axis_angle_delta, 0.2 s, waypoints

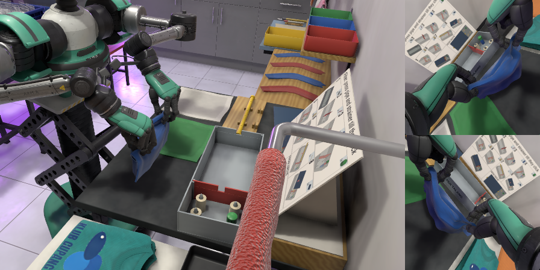R 498 -263 160, 0 1 -100, 88 47 0, 5, tips 16 35 124, 24 56 126, 6 55 125, -10 43 56, -22 42 51. L 472 -105 162, 0 -1 -100, -98 20 0, 5, tips 16 -38 124, 24 -57 126, 6 -60 125, -10 -42 59, -21 -40 54. Base. Camera 909 -796 664, -33 75 -57, 90 43 4

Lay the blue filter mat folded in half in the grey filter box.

right position: -2.4 -2.3 -1.0; rotation: -0.34 0.61 -0.71 0.7; gripper: 0.1; thumb: 0.0 1.1 -0.4; index: -0.1 -0.6 -0.2; middle: -0.1 -0.4 -0.2; ring: 0.0 0.0 0.0; little: 0.0 0.0 0.0
left position: -2.3 -2.3 -1.0; rotation: 0.01 -0.03 -1.00 0.8; gripper: 0.0; thumb: 0.0 -0.4 -0.1; index: 0.0 0.3 -0.1; middle: 0.0 0.1 0.0; ring: 0.0 0.0 -0.1; little: 0.0 0.0 0.0
base: 0.0 0.0 0.0
